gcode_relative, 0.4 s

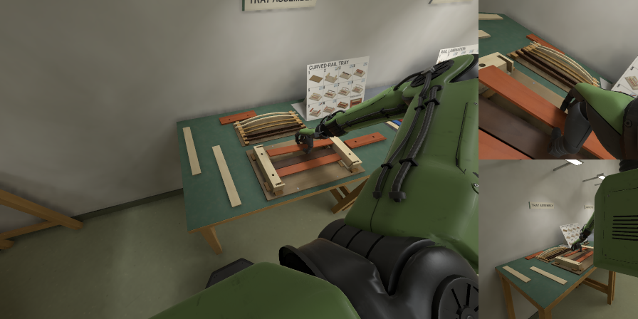R 483 -503 53, -9 9 -99, 99 -10 -10, 21, tips 16 21 106, 17 72 107, 6 44 65, -10 38 58. Base. Head -23 52. Camera 120 -30 619, 57 -24 -78, -39 -92 0

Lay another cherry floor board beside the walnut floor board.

G91 G1 X-0.7 Y-0.2 Z-28.6 A0.0 B0.0 C0.0 S6.4
